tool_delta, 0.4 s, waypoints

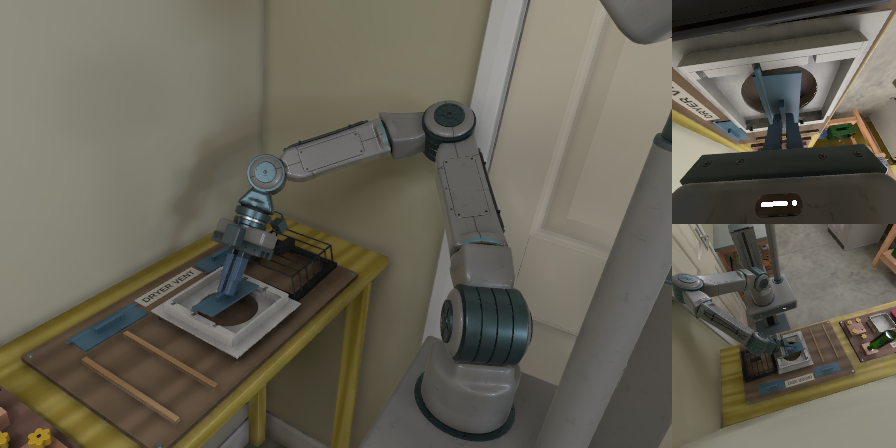R -157 579 794, -26 81 -52, 85 -6 -52, 6. Camera 646, 4 48 88, 100 -8 0

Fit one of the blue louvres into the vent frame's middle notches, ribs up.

R507500504501501499495
